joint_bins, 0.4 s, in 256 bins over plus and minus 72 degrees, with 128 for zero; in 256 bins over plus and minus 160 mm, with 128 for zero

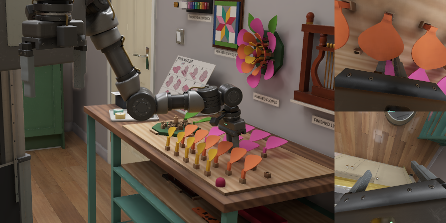R joints 124 36 -118 108 -75 24 159, 505 -278 1260, 0 0 -100, 0 100 0, 110. L joints 14 16 40 80 7 -94 13, 421 617 892, 7 11 -99, -88 47 -1, 21. Torso joints 927. Base. Camera 1203 -893 1432, -57 79 -23, 81 59 2

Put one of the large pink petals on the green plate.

128 128 128 128 128 128 128 255 128 128 128 126 128 129 128 31 128 128 128 128
